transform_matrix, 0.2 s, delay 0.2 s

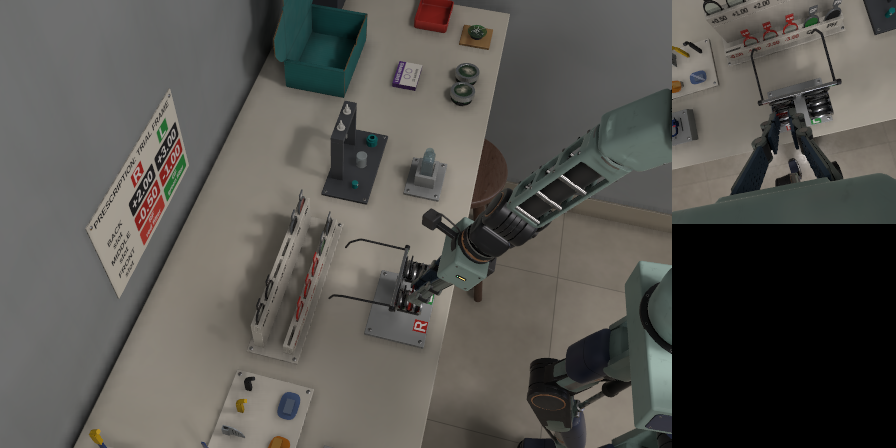R 456 -35 138, 40 -3 -91, -9 -100 -1, 17. Camera 489 653 1247, 10 -59 -80, -98 -18 0
matrix: 0.910 -0.091 0.404 0.456 -0.086 -0.996 -0.031 -0.035 0.405 -0.006 -0.914 0.138; gripper: 0.017

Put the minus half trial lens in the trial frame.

matrix: 0.910 -0.092 0.404 0.456 -0.086 -0.996 -0.032 -0.035 0.406 -0.005 -0.914 0.130; gripper: 0.012
